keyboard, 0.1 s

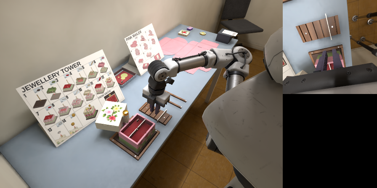R 69 616 537, 0 100 -1, 80 -1 -60, 16. Base. Camera 1525, 1 69 72, 100 -1 0

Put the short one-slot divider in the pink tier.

> d14 f10 w14
